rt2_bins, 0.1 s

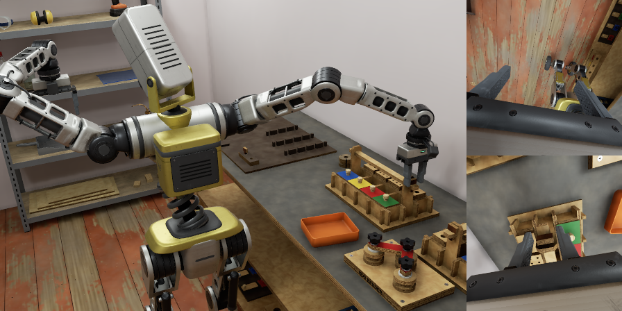R -274 -647 1002, 0 0 -100, 1 100 0, 40. L 319 315 1220, 0 0 -100, 0 -100 0, 110. Base. Camera -1306 351 1713, 85 -34 -41, -39 -92 -6

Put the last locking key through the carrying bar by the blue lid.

0 128 128 136 128 128 129 163 128 128 128 128 128 128 0 128 128 128
